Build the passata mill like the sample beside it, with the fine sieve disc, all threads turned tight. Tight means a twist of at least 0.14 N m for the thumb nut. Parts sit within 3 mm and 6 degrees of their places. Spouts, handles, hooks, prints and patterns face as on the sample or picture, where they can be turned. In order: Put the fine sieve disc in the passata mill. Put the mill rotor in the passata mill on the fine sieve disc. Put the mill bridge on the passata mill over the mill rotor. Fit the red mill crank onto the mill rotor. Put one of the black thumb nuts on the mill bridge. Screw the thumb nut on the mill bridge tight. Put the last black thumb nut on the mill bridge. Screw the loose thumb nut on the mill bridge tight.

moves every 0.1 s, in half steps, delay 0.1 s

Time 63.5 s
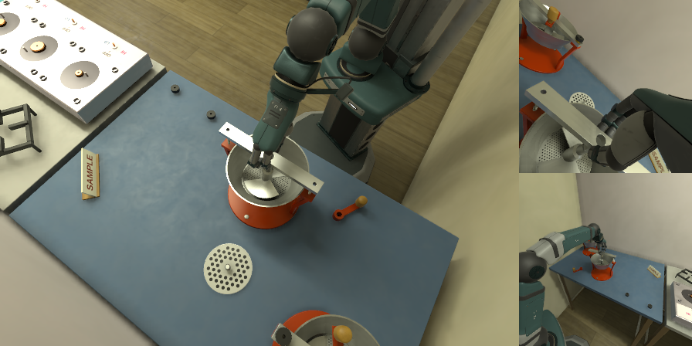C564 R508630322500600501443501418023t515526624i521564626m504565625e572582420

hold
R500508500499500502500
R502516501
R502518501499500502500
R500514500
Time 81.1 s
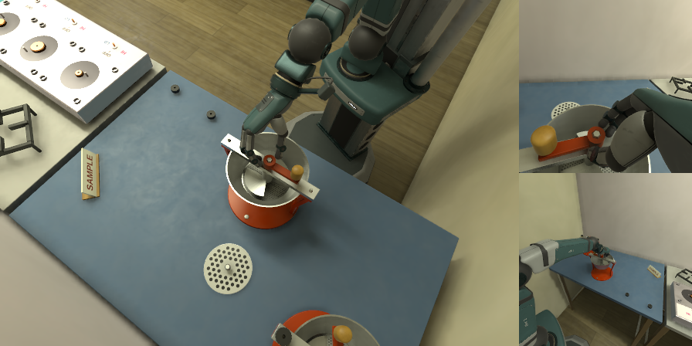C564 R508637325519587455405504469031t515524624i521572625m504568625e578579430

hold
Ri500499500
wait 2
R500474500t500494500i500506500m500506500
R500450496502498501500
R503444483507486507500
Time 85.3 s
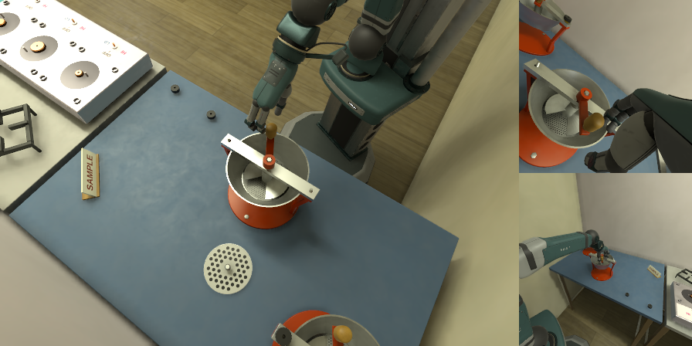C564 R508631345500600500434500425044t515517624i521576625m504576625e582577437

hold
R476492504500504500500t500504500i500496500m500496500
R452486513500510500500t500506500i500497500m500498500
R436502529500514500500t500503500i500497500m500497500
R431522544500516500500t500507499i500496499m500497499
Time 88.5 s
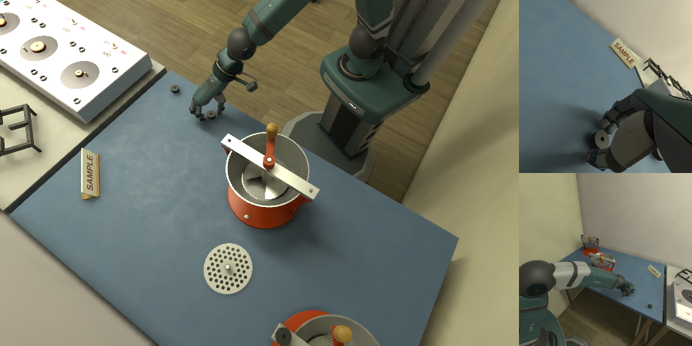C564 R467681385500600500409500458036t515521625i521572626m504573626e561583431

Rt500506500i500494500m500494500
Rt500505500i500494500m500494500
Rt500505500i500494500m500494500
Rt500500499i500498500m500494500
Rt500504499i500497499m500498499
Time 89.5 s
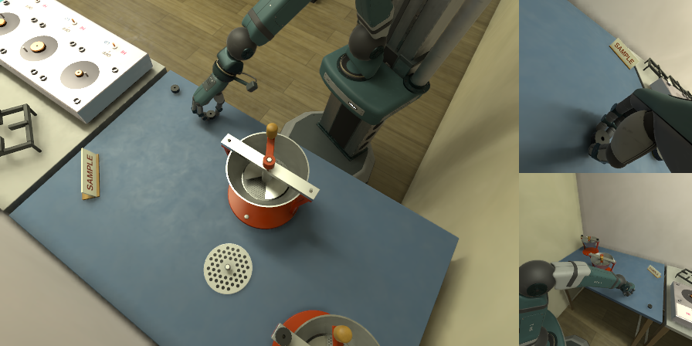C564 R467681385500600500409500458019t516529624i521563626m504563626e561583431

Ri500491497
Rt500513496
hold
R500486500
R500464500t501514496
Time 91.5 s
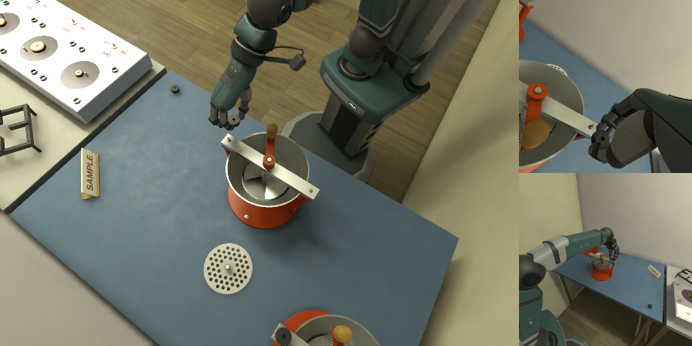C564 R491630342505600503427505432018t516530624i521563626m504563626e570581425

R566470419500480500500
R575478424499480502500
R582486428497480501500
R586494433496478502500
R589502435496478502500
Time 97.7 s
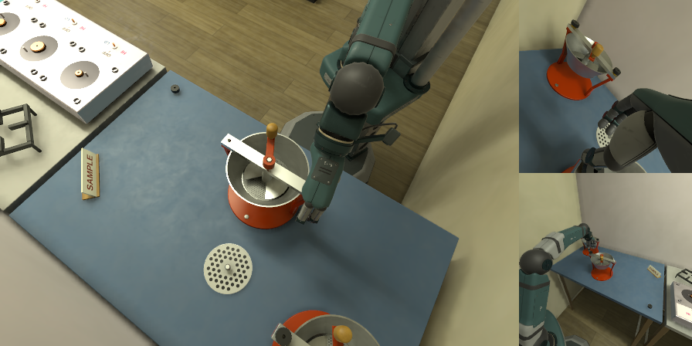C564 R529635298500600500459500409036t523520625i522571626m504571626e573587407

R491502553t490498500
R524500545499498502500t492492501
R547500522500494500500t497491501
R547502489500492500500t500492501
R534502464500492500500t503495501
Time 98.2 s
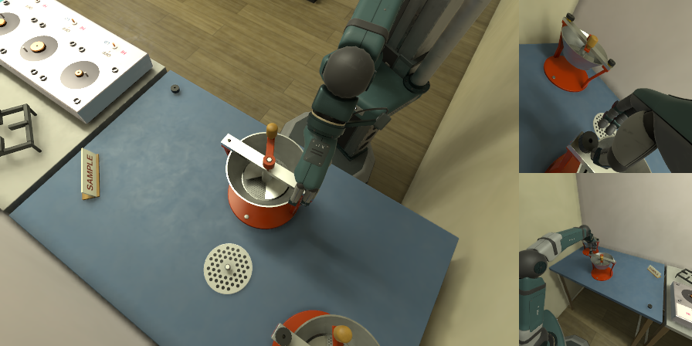C564 R528635306500600500457500410031t510524624i522571626m504571626e575583414

R504502455t504499501
R477502458500500500500t504503500
R455502482500506500500t502507500
R450504509500508500500t497509499
R464504539500508500500t491506499
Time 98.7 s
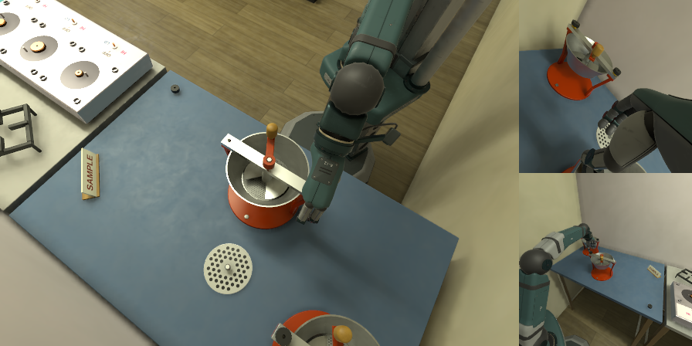C564 R529635298500600500459500409037t523519625i522571626m504571626e573587407

R489504552t490499500
R523502540500498500500t493492501
R542502519500494500500t497491501
R537508509500494500500t500492501
R523512509t503496501
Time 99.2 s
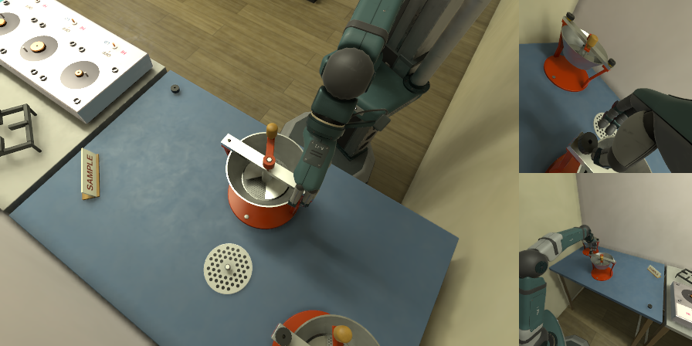C564 R528636306500600500457500410031t509524624i522571626m504571626e575584414

R509510508t504499501
R502502504t504501500
Rt503502500
hold
R496500502
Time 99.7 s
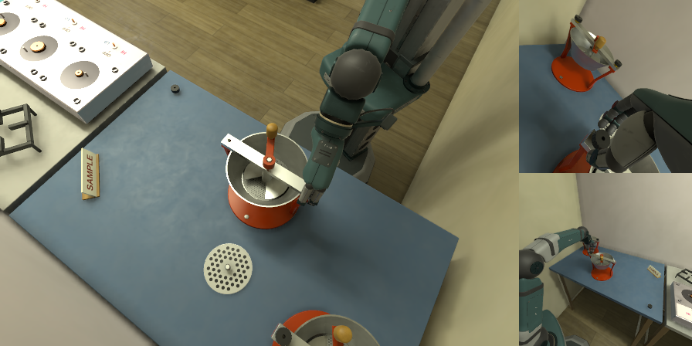C564 R531638307500600500458500409034t515522624i522571626m504571626e576583416

R478500510500504500500t500501500
R464500513500508500500
R485500491500502500500
R520500468500494500500
R555502471500488500500
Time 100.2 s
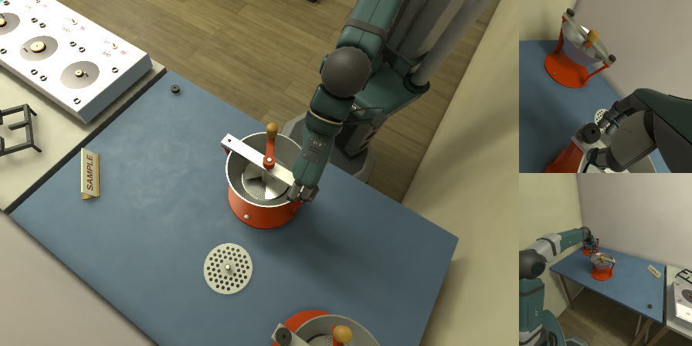C564 R527637308500600500456500410033t515523624i522571626m504571626e575583415

R565500490500488500500
R525500520500498500500t502505500
R472500542500508500500t501502500
R437498534500514500500
R433500513500512500500t500499500m500497499
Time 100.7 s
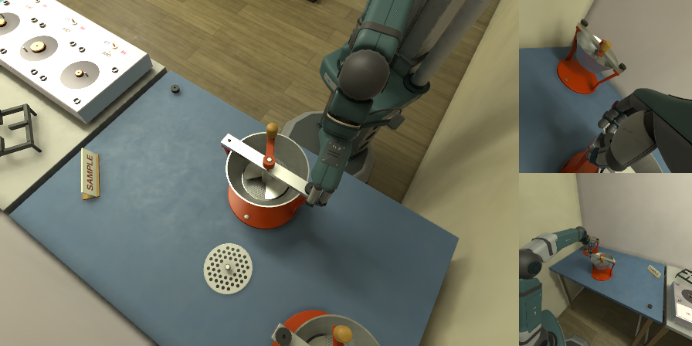C564 R533638308500600500459500409033t515524625i522571626m504573626e577582417

R474500482500502500500i499497500
R524502461500492500500
R563500466500486500500i500499500
R567500490500488500500t502502500
R525500520500498500500t502504499
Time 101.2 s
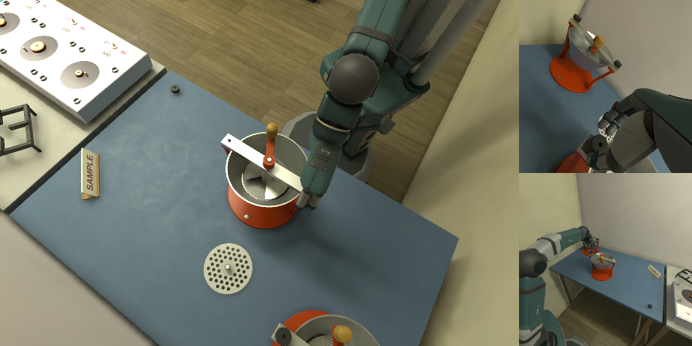C564 R532638304500600501460501408036t513520625i521570626m504570625e576584413

R473498540500508500500
R437498534500514500500t500501500
R433500513500512500500
R474500482500504500500
R524502461500492500500
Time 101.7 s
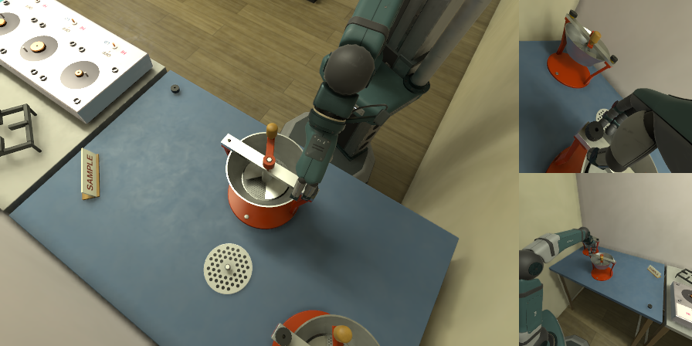C564 R526637310500600500455500411032t515523624i522571626m504570625e575582416

R562500468500486500500
R567500490500488500500
R526500518500498500500t503504499
R473500540500508500500t501501500
R437498534500514500500
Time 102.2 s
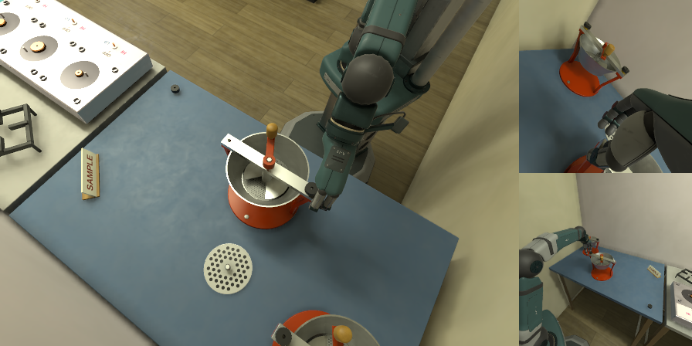C564 R536638306500600501461501408032t515523624i521570626m504570625e577583416

R432500512500512500500
R474500482500502500500
R524502461500492500500
R562500468500486500500
R567500490500488500500
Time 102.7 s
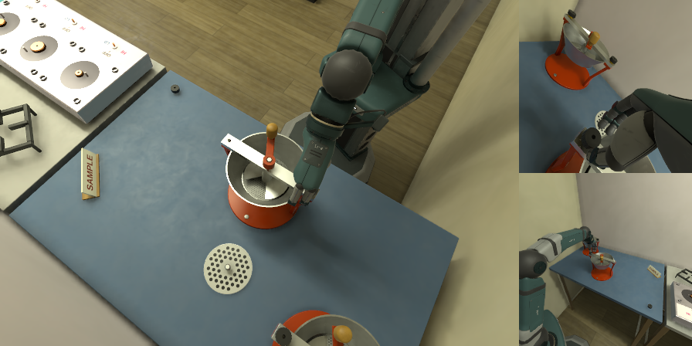C564 R528638306500600500457501410034t513521625i521570626m504570625e575584413

R525500520500498500500t502504499
R473498540498508499500
R437498534498514499500
R432500512500512500500
R474500482500502500500
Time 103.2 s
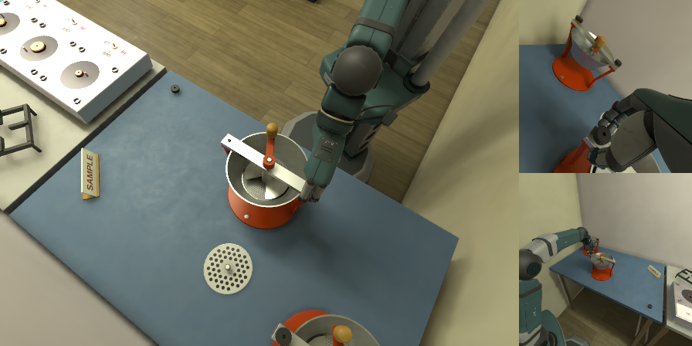C564 R530637310500600500457500410033t515524624i522572626m504571625e577582417

R524502461500492500500
R562500468500486500500
R570500489500486500500t502502500
R543500517500494500500t502504500
R508498537500502500500
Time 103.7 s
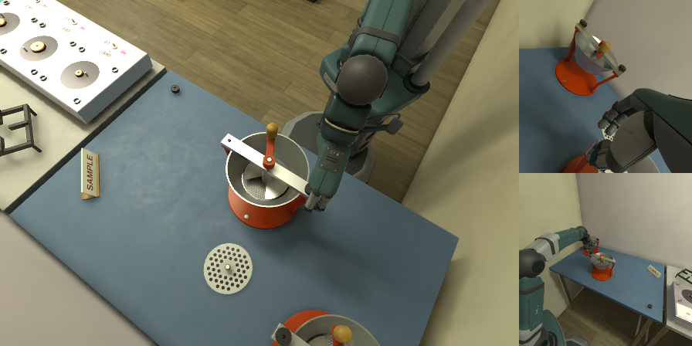C564 R535638304500600500462500408033t515522624i521570626m504570625e577583414

R478498536500508500500
R467500524500508500500
R458502523501510498500t500499500m499492498
R456500522501510498500m499489498
R459500505i498496499m500488497
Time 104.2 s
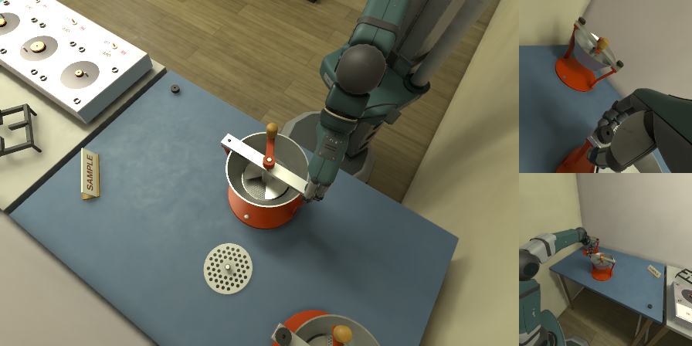C564 R533638310500600500458500409037t515524624i523574626m504578627e578581419

R468500487502498504500i497491498
R500502477513468517500i498492498m500500501
R528502477522438532500i500498500m500503501
R531502488522424541500i500501501
R518502497517428541500
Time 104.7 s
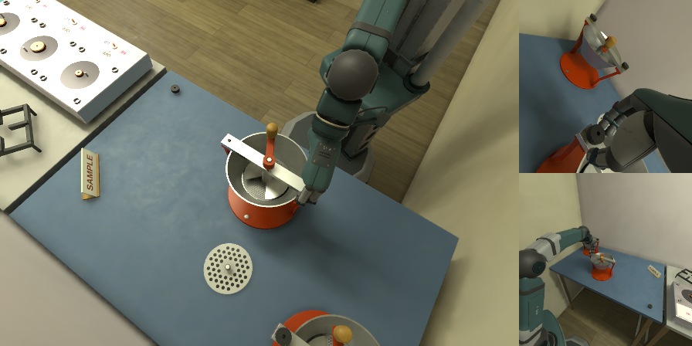C564 R529638308488599507477504403030t515523624i521568625m504569625e576583414

R509502501511454528500i500501500m500501500
hold
hold
hold
Rt500505500i500495500m500495500
hold
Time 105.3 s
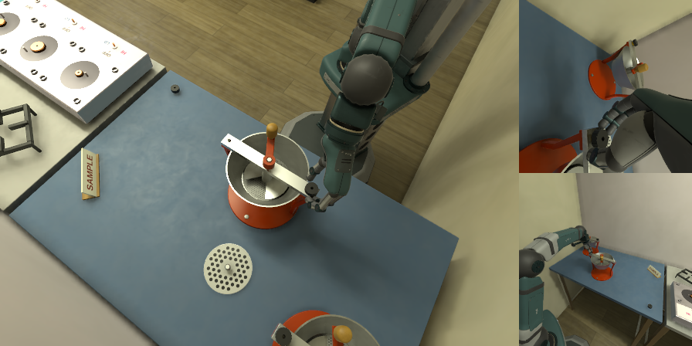C564 R531638307465593507509511401032t515523624i521570625m504570625e577583414

Ri500495500m500495500
Rt500504500i501500500m500495500
Rt500499500m500495500
Ri500501500m500495500
Rt501511497i499491498m500497498
Rt502522494i499485496m500494497
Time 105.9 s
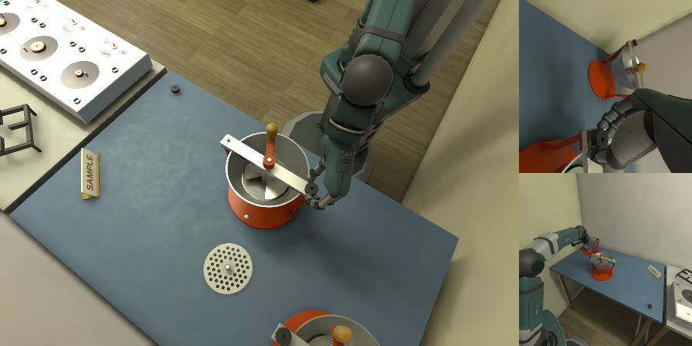C564 R531638307465594507509511401024t515526624i521567626m504563626e577583414

Rt501515496i499489497m500496498
Rt501517495i499487496m501495498
R497498501496516491500t501519494i499485495m501494497
R493498500489546472500t501521493i500484495m501493497
R488496500483568459500m500493497
R488496500478574456500t503522493m500492497
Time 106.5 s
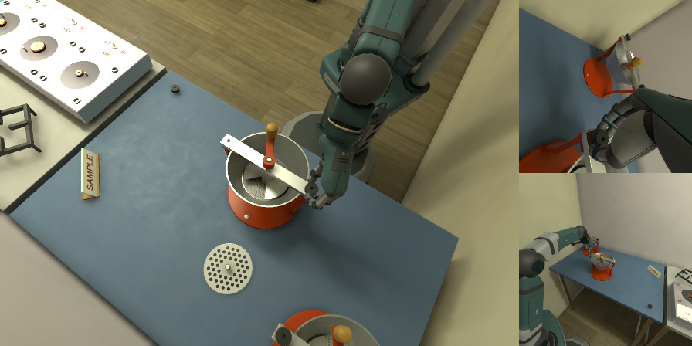C564 R531638307475596508496507400019t515529624i521564625m504563625e576583414

R489498503470570461500t504524491i499486495
R490498505465566465500t505527489i498485494m500491496
R493498507462560467500t505530487i498483493
R493500507458552472500t505529488m501491496
R493498507465538481500
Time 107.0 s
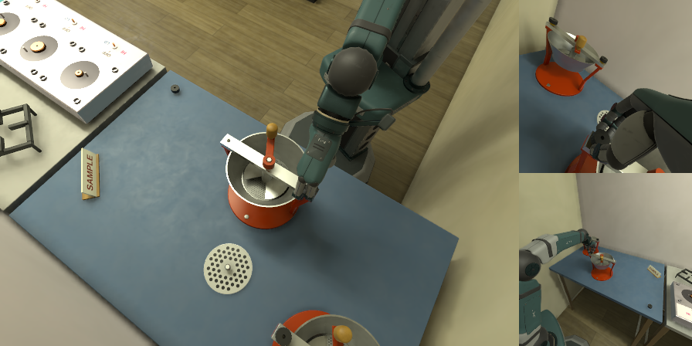C564 R531638307511598485439495421017t514530624i521563625m503562624e578581420

R494498506482518491500
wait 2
Rt503515495i499491497m500495498
Rt499500500i500499500m500499500
Rt500498500i500502500m500502500
Rt500497500i500504500m500505500
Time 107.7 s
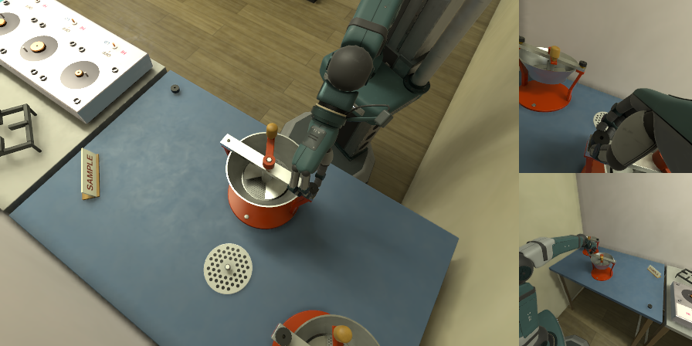C564 R530638308516594468426490434019t514528624i521563625m504562624e580579424

Rt501496500i500506500m500507500
Rt501496500i500506500
Ri500503500m500503501
Rt501499500
hold
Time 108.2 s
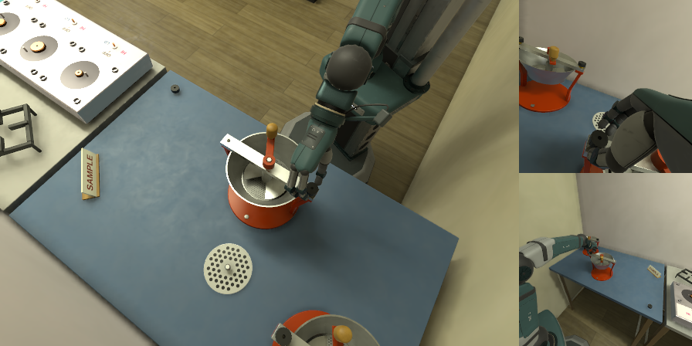C564 R530637308515594468426489434032t515523624i521570625m504570625e579579425

Rm500501500
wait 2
R502500497510488506500
R503500495522476514500
R502500492527470517500
R501500494528464519500
R506500494535444531500
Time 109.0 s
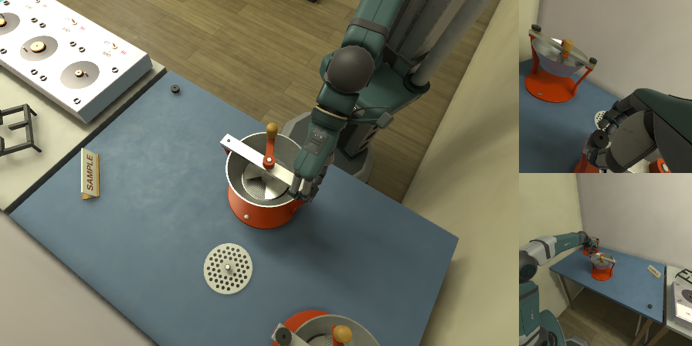C564 R530638307511598482437493423033t515523624i521570625m504571625e578581421

R511500493541420544500
R513502494537406555500
R513502498528408554500
R508500502516442535500
R504500500505478515500
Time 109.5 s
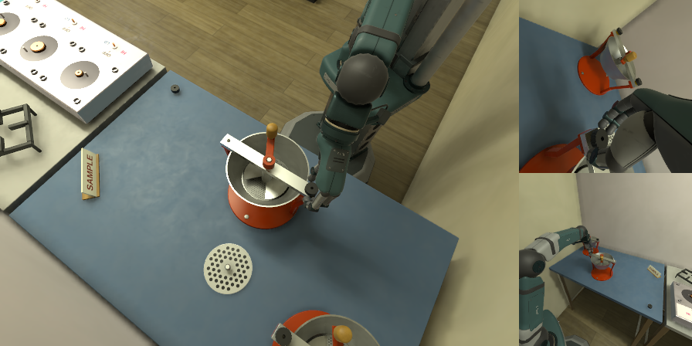C564 R531638307472596508500508400033t515523624i521570625m504571625e576583414

R500502500501496503500
hold
R500500500t500504500i500496500m500495500
hold
Ri500496500m500495500
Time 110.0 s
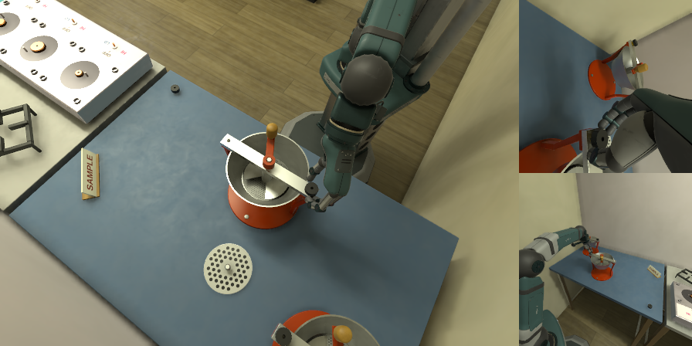C564 R531638307465593507510511401029t515525624i521568625m504568625e577583414

Rt500503500i500496500m500495500
Ri500501500m500495500
Rt500498500m500495500
Rt500499500i500499500m500500499
Rt501515497i499489498m500496498
Rt503527491i499482494m500492496
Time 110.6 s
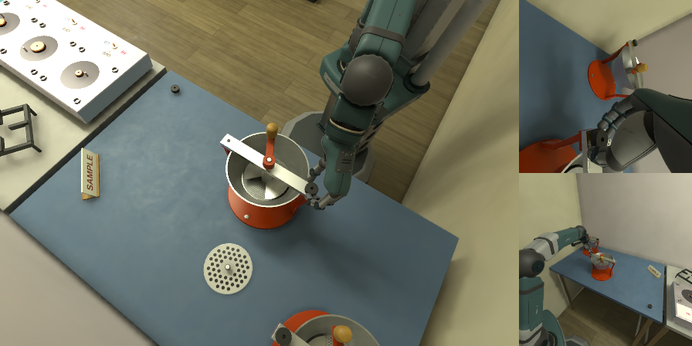C564 R531638307465593507509511401024t515526624i521566625m504563625e577583414

Rt502524492i499483494
Rt503526490i499480492m501491496
Ri499480493m501492497
hold
Rt503528489i500479492m500491496
Rt504532487i500477491m500490496
Rt505535484i499478491m500488495
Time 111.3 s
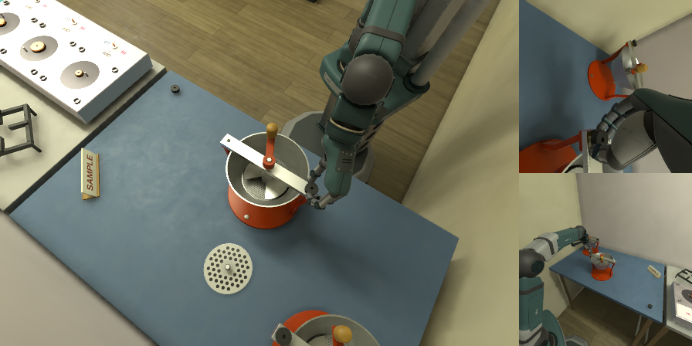C564 R531638307465593507509511401018t515529624i522563625m504562625e577583414

R497500501499506497500t505537483m501488494
R493498500493530481500t505534485i498481493m501489495
R488496500487558464500t506535484i499480492m501488495
R487496502479572457500t507537483i498479491m501487494
R487498502474574458500t507536483
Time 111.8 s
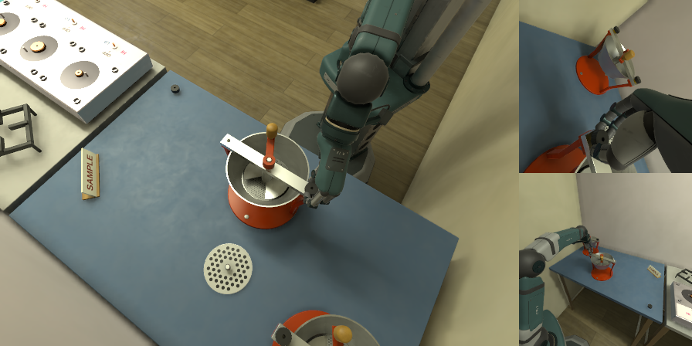C564 R531638307484598508483505402017t513529624i523561624m504562625e576583414

R488498504467570461500i498480491
R488498509465564465500
R489500510461556469500
R489502510459546475500t511536483m501484493
R490500508472528485500
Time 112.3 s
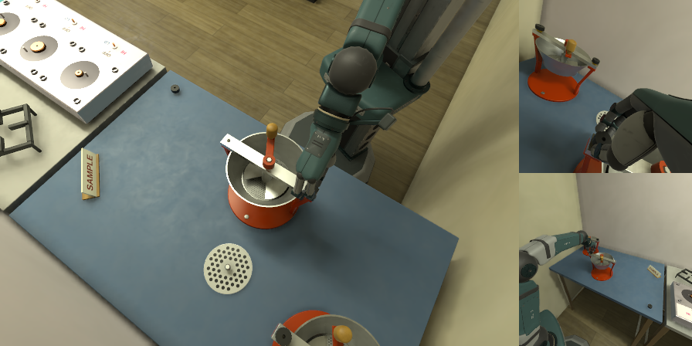C564 R531638307513596477432492427016t512530623i523560624m504564625e578581421

R491500506490512494500
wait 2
Rt508527490i497485494m500488495
Rt503510497i499495498m500496498
Rt500499500i500501500m500501500
Rt500497500i501503500m500503500
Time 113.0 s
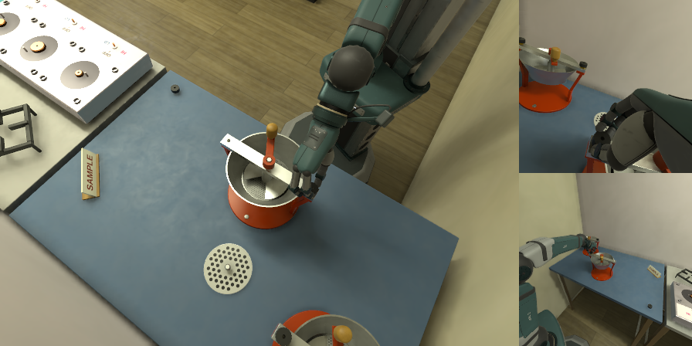C564 R531637307516593468426490434018t512530623i522561625m504563625e580579424

Rt500496500i501505500m500506500
Rt501495500i499507500m500506500
Rt502495500i498506500
Rt502498501
hold
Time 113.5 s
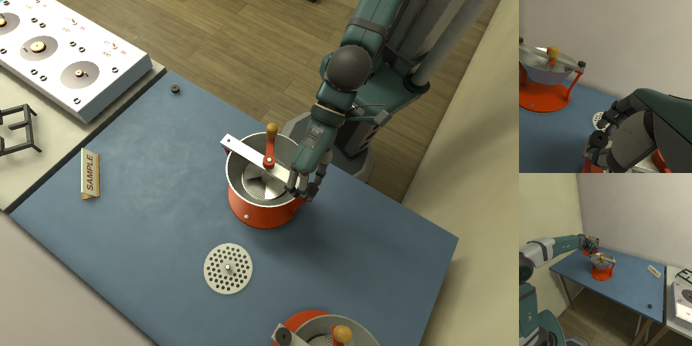C564 R530637308515593468426490434031t513523624i522569625m504570625e579579424

hold
R501500498512488507500t501501500
R503498495522476514500i500500501
R502500492527470517500
R502500492528464519500
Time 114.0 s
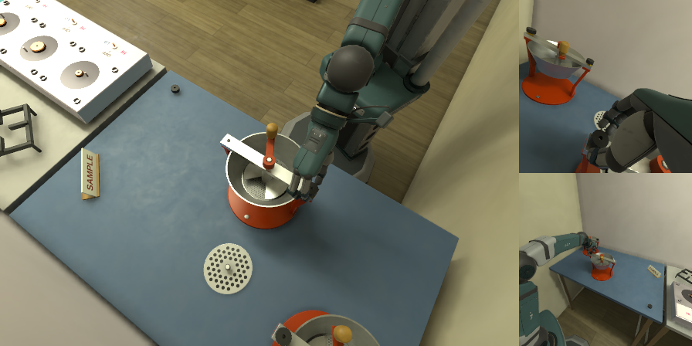C564 R530637307512597479434492425032t515523624i521571625m504570625e579580422

R507500493536442534500
R511500493540420546500
R514502497537406555500
R512502500528410554500
R509502501516440535500
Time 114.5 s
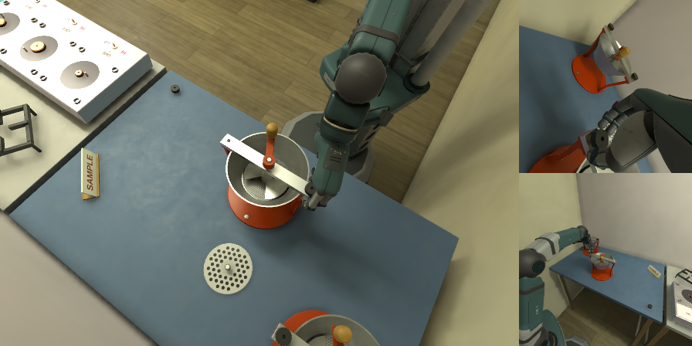C564 R531638307477597508493506400032t515523624i521571626m504570625e576583414

hold
R500500500501496503500
hold
hold
Rt500505500i500494499m500496500
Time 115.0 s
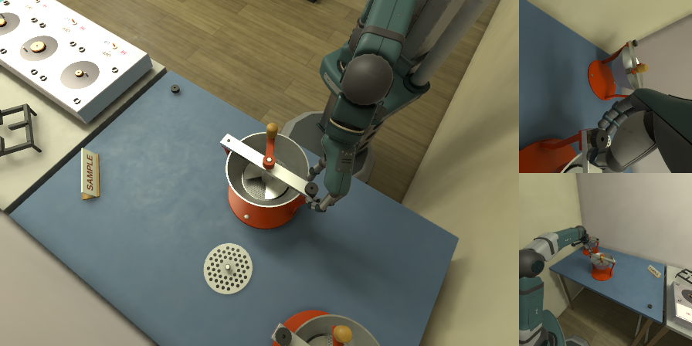C564 R531638307465593507510511401032t515523624i521571626m504570625e577583414

hold
Ri500494500m500496500
Rt500501500i500496500m500495500
Rt500499500i500501500
Rm500495500
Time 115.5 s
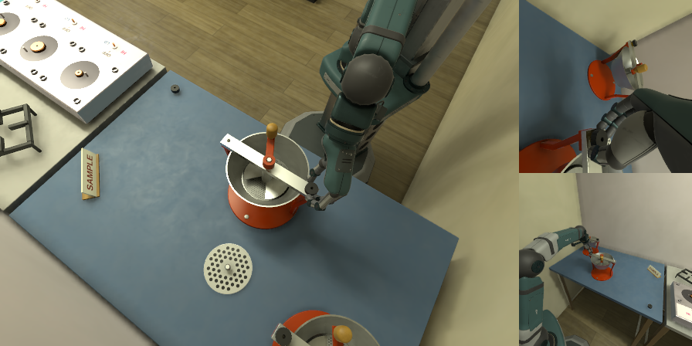C564 R531638307465593507510511401023t515526624i521565626m504564625e577583414

Rm500495500
Rt501508498i499495499m500498499
Rt502520494i499487496m500495497
Rt502524493i499485496m501494497
Rt502526491i499484494m501492496
Rt502527490i499483494m501491496
hold
Rt503527490
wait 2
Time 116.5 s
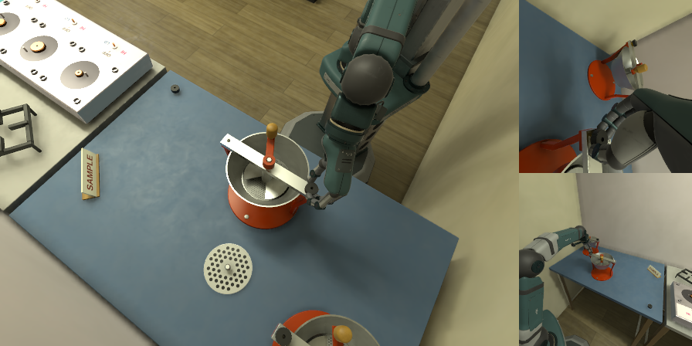C564 R531638307465593507510511401019t515529624i520564625m504562625e577583414

R497500501499506497500
R496498500494530480500
R491498499487558464500
R488498500479572457500
R489496503474574458500
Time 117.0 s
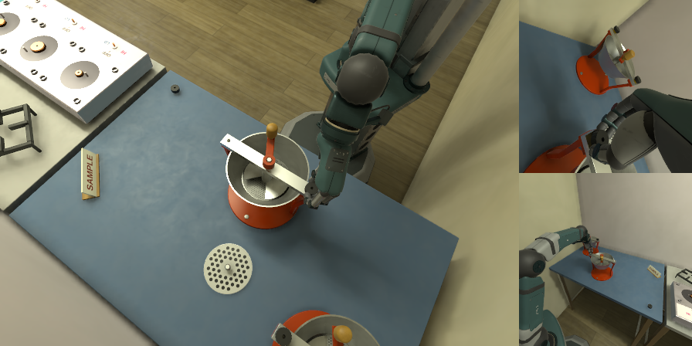C564 R531638307484598508483505402018t514529624i521562624m505562625e576584413

R488498504467570461500t506530488i499483494m500489496
R489498507463564465500t510534485i499481492m500487495
R489500510459556470500t513537483i499480491m500486494
R489500510462546474500
R490500508474528484500t517536483m500485493
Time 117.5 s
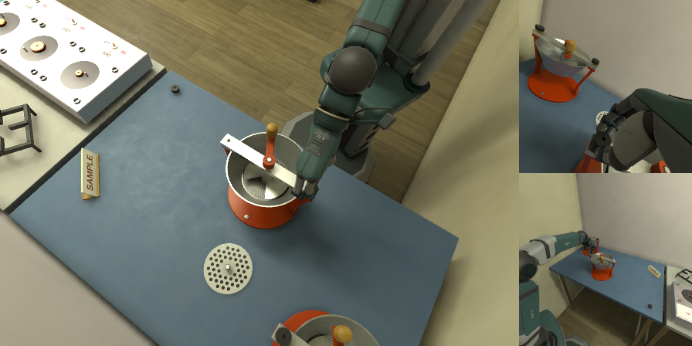C564 R531637307513596477432492427016t506531623i522561624m504564625e578581421

hold
R492502505496504500500
Rt519535483i498479490
R492502502
Rt515527490i498483493m501488495
